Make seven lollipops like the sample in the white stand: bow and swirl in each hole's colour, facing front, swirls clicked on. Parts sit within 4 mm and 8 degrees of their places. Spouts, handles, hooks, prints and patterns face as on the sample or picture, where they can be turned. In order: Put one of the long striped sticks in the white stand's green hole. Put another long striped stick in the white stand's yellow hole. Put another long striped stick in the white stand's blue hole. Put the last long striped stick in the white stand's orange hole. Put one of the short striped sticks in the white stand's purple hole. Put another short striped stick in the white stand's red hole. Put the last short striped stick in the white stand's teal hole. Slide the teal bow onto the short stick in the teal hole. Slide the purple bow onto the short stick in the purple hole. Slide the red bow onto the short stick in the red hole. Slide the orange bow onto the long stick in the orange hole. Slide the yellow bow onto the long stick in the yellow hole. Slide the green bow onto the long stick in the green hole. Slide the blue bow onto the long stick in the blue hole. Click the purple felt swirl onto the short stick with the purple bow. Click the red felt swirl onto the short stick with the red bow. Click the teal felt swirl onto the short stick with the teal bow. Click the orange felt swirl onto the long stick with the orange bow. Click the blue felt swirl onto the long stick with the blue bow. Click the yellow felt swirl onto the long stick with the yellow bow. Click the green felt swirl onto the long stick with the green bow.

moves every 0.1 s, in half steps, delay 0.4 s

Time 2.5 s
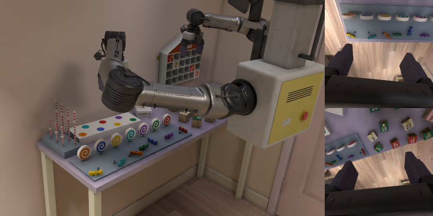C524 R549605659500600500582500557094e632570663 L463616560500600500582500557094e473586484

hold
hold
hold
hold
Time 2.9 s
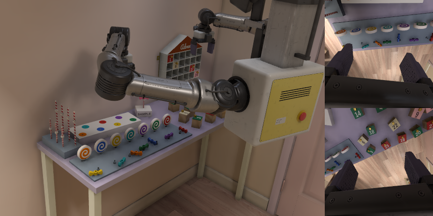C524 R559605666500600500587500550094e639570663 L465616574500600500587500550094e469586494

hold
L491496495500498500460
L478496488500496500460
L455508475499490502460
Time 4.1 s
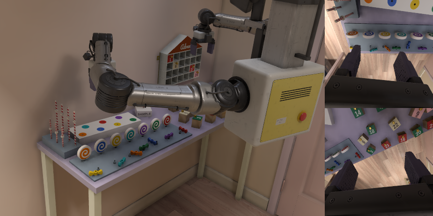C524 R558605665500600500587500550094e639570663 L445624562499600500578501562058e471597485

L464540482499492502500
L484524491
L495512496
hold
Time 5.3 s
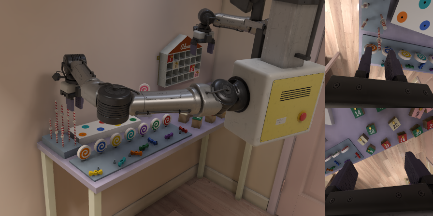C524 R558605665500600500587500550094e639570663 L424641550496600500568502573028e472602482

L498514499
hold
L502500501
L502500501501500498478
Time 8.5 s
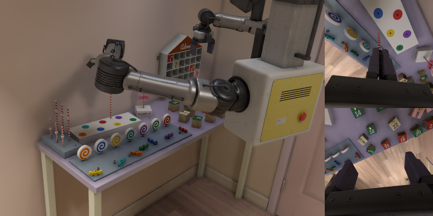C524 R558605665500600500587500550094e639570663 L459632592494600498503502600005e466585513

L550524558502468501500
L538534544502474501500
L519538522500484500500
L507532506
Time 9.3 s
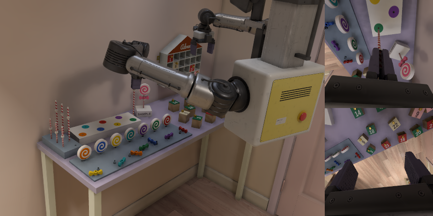C524 R558605665500600500587500550094e639570663 L480641616494600497460501592005e469581538

hold
L500500500
hold
hold
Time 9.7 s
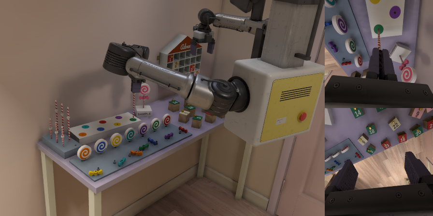C524 R558605665500600500587500550094e639570663 L479644616494600497460500592005e469582539

L498502499
L498504499
L499508498
L501512498
L500516500
L500520500
L500524500502500501500
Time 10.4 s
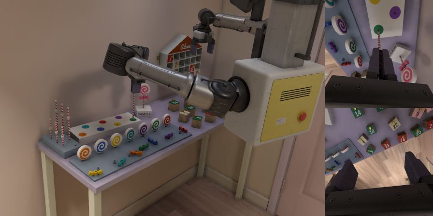C524 R558605665500600500587500550094e639570663 L479644616494600497460500592005e469583538

L502526499
L501518498
L500510500
hold
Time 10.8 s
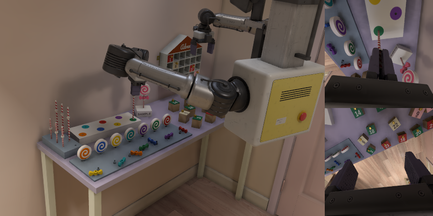C524 R558605665500600500587500550094e639570663 L479648616494600497460500592005e468585539

hold
hold
L500500500500500500523
hold
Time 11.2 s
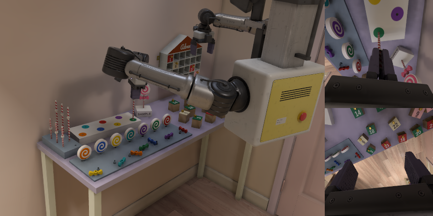C524 R558605665500600500587500550094e639570663 L479652616493600498460500592005e468586539

hold
hold
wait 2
L500492500
L500480500e503484497
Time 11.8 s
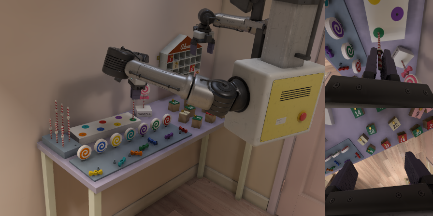C524 R558605665500600500587500550094e639570663 L479652616493600498460500592021e468586539

L500464500
L500450500
L500448500
L500454500
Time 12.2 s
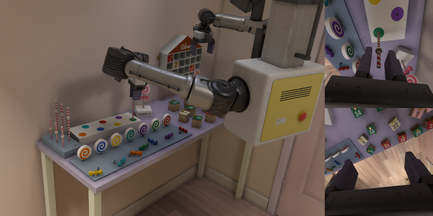C524 R558605665500600500587500550094e639570663 L479651616493600498460500592028e468585539

L490460491500506500500
L471460476498518499500
L452466458498528499500
L436474445498534499500e490504433
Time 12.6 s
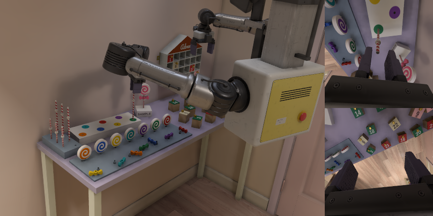C524 R558605665500600500587500550094e639570663 L479641616493600498460499592028e469581537

L428486437498536499500e491510429
L427492434498538499500e491518427
L425494434499538498500e493522434
L423496433499536498500
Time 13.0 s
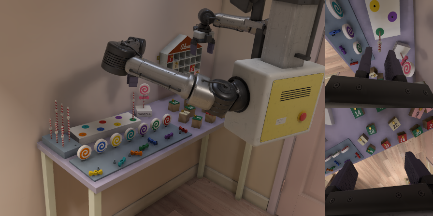C524 R558605665500600500587500550094e639570663 L472633609493600498475500597028e467581527

L423500433498536499500
L423500433498538499500
L421502433498538499500
L424504431498538499500
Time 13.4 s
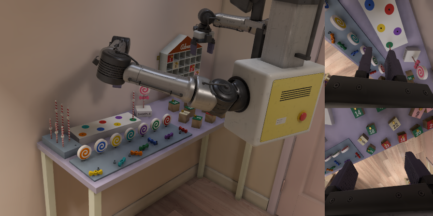C524 R558605665500600500587500550094e639570663 L456630595495600499503501600028e466585512

L424506431498538499500
L425508434500536500500e506512464
L428514439499536502500
L431518442499536502500
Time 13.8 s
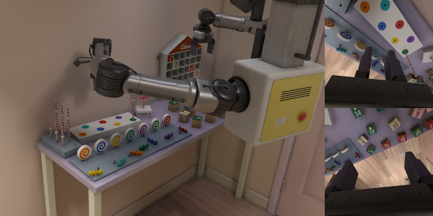C524 R558605665500600500587500550094e639570663 L439631579495600500531502595028e467591501

L444524449498532499500
L460530464498524499500
L478526482499516502500
L493516494
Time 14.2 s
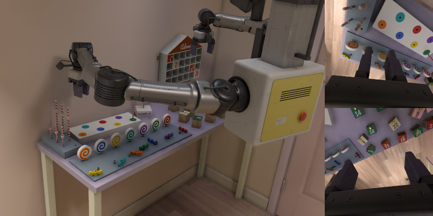C524 R558605665500600500587500550094e639570663 L423633565495600501555502583028e468594494

L500508500
hold
hold
hold
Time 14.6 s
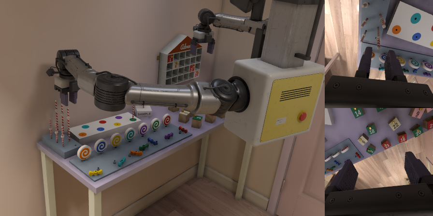C524 R558605665500600500587500550094e639570663 L416639558495600501568503573028e468597493

L500510500
L500524500
L501542498
L501554496
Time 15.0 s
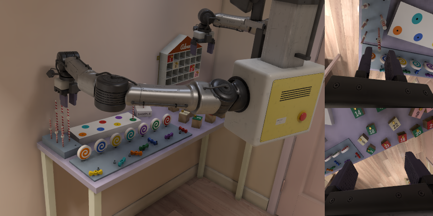C524 R558605665500600500587500550094e639570663 L416639558495600501568503573028e468597493

L501548498
L501532498
L500514500
hold
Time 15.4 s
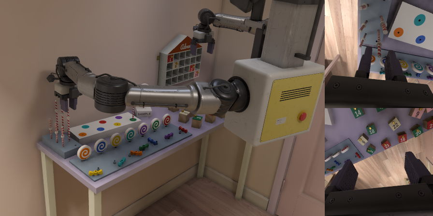C524 R558605665500600500587500550094e639570663 L416647558495600501568503573028e468599492

hold
L500500500500500500478
hold
hold
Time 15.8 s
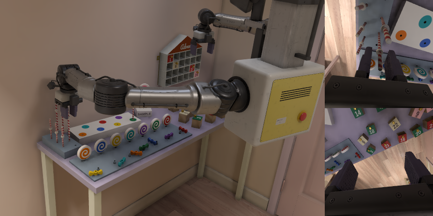C524 R558605665500600500587500550094e639570663 L416652557495600501568503573028e468600492

hold
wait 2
L500496500
L500490500500500500497
L499478502
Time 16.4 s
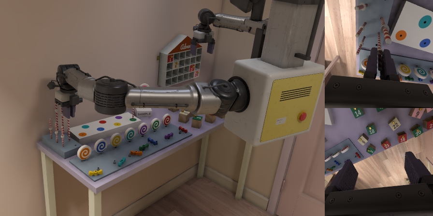C524 R558605665500600500587500550094e639570663 L416652557495600501568503573006e468600492

L499468502
L499460502500500500506
L499454502
L503450505500494500500
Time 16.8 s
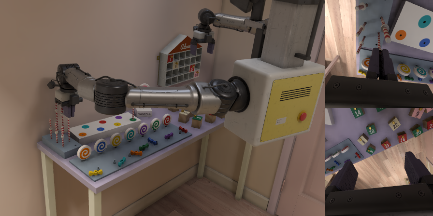C524 R558605665500600500587500550094e639570663 L416650557495600501568503573005e468599492

L511446511500484500500e500480506
L523450521500474500500
L537456533500468500500
L547468542500466500500
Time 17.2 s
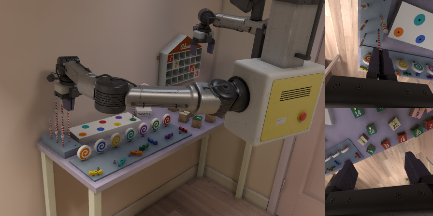C524 R558605665500600500587500550094e639570663 L416641558495600501567503574005e468597493

L553476550502466501500
L556484551502466501500
L560488554500464500500
L561492556501464498500e497478532
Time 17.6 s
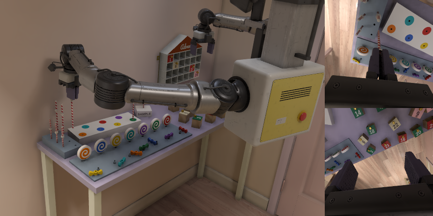C524 R558605665500600500587500550094e639570663 L422631564495600500551503586005e468593495

L563496559502466501500e499474535
L563498557502466501500
L564502555502464501500
L562506554502464501500
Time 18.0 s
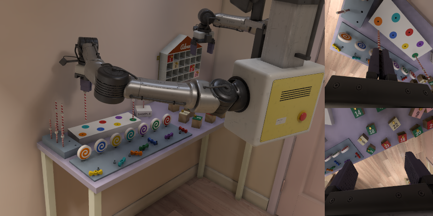C524 R558605665500600500587500550094e639570663 L435627575494600499527503596005e467590501

L558510553502464501500
L555518550502464501500e501484542
L549526547502464501500e502484544
L542536536500468500500
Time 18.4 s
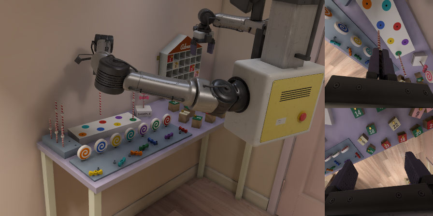C524 R558605665500600500587500550094e639570663 L448627588494600499500501600005e466586510

L529548524502470501500
L515548514502478501500
L507542506
L502530501
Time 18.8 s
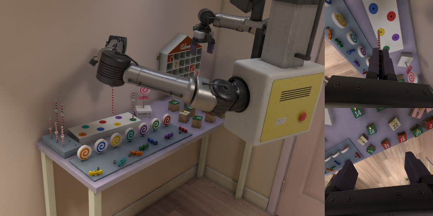C524 R558605665500600500587500550094e639570663 L459632599494600498474501597005e466583519

L500518500
L498510499
hold
L500502500
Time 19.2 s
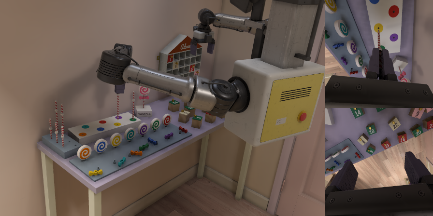C524 R558605665500600500587500550094e639570663 L462642602494600497462500593005e466586522

hold
hold
hold
L499502498
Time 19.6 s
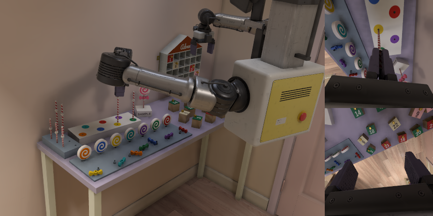C524 R558605665500600500587500550094e639570663 L462644601494600497462500593005e466587522

L497504497
L497508497
L498512499
L500516500
L502520501
L502524501499500502500
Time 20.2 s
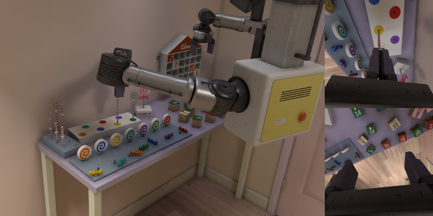C524 R558605665500600500587500550094e639570663 L462645601494600497462500593005e466587521

L502526501
L502518501
L500510500
hold
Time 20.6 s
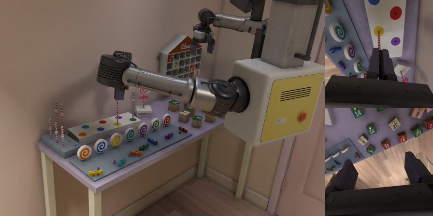C524 R558605665500600500587500550094e639570663 L462649601493600497462500593005e465589522

hold
hold
L500500500500500500523
hold
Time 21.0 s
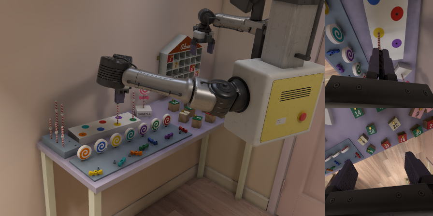C524 R558605665500600500587500550094e639570663 L462652601493600497462500593005e465590522

hold
hold
hold
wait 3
L500492500
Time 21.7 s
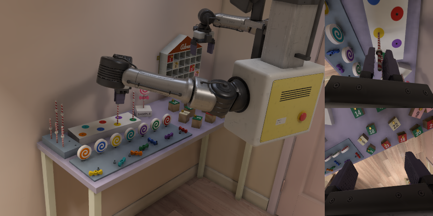C524 R558605665500600500587500550094e639570663 L462652601493600497462500593027e465590522

L500480500e502486499
L500464500
L500450500
L500448500
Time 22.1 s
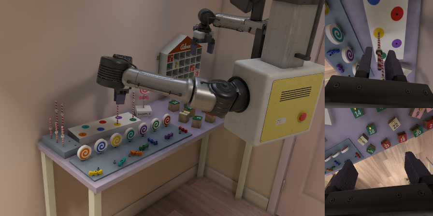C524 R558605665500600500587500550094e639570663 L462651601493600497462500593028e465590522

L500454500
L495456496500506500500
L484448491500518500500
L468448481498528499500
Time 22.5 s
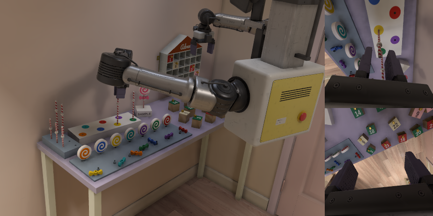C524 R558605665500600500587500550094e639570663 L462642601493600497462500593028e466586521

L452458470498532499500e502492471
L442472461499534498500
L436480460499536498500
L431486456498538499500
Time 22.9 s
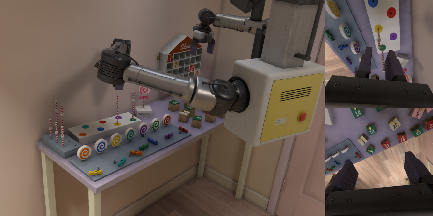C524 R558605665500600500587500550094e639570663 L459631599493600498474500597028e466584518

L427492455498538499500
L425498454498536499500
L424500452498536499500e499510481
L424504452498536499500e500504484
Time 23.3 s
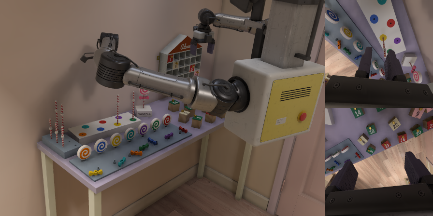C524 R558605665500600500587500550094e639570663 L445626590494600499501501600028e466585511

L426506453498536499500
L429512456498536499500
L433518459500538500500
L438526462500536500500
